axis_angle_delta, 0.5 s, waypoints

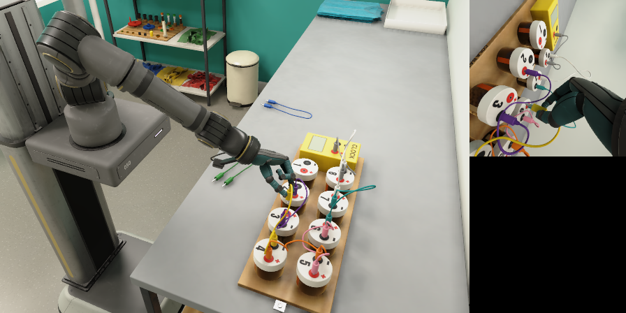R 603 -24 148, 64 -40 -66, 53 85 0, 1, tips 14 29 104, 13 49 105, 6 37 53. Base. Camera 723 -615 730, -30 71 -63, 92 38 -1

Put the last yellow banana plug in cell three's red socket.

position: 0.1 0.1 -2.6; rotation: -0.18 -0.41 0.89 2.2; gripper: 0.0; thumb: 0.0 0.6 -0.1; index: 0.1 -0.5 -0.2; middle: 0.0 0.0 0.1
base: 0.0 0.0 0.0
